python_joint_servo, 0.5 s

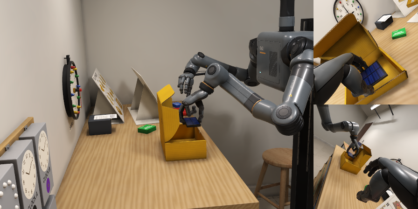R joints -18 46 26 124 108 -71 -52, 437 -302 961, 25 44 -86, 44 74 50, 58, tips 16 9 124, 27 83 124, 6 83 124, -13 40 67. L joints 28 37 -48 128 14 -94 61, 496 63 921, 0 1 -100, -100 6 0, 53, tips 16 -13 124, 27 -83 124, 6 -83 124, -14 -43 57. Torso joints 643. Base. Camera 821 1445 1331, -12 -96 -23, -99 14 -5
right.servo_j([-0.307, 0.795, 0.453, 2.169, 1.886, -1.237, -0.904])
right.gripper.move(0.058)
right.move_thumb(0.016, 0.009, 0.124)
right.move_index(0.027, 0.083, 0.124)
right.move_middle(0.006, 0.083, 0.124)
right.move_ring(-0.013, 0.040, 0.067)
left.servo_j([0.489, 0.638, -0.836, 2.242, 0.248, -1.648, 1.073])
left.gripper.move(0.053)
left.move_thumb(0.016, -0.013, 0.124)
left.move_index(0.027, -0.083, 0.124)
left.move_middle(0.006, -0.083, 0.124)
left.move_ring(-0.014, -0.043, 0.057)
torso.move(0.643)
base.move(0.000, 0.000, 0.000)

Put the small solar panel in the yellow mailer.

right.servo_j([-0.311, 0.794, 0.455, 2.176, 1.885, -1.235, -0.902])
right.move_thumb(0.017, 0.009, 0.124)
right.move_middle(0.006, 0.083, 0.125)
left.servo_j([0.537, 0.546, -0.912, 1.992, 0.196, -1.492, 1.080])
left.gripper.move(0.038)
left.move_thumb(0.017, -0.030, 0.122)
left.move_index(0.027, -0.076, 0.124)
left.move_middle(0.006, -0.073, 0.123)
left.move_ring(-0.013, -0.043, 0.057)
base.move(0.000, 0.000, -0.001)
